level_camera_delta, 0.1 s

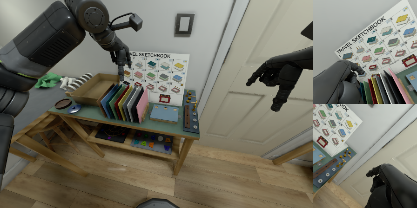R 303 187 244, 0 100 0, 7 0 100, 69, tips 15 -11 123, 16 104 124, 6 43 74, -10 40 66, -21 39 60. L -129 195 413, 0 100 0, -8 0 -100, 68, tips 15 10 123, 16 -102 124, 6 -43 75, -10 -40 67, -21 -39 61. Base. Head 4 33. Camera 1259, -1 68 73, 100 1 0

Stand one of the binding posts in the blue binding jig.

R500500500500500500481t500515501i500485501m500500500r500500501l500500500 L493498501503513502481t500485501i500514501m500500500r499500499l500500499 B500500500
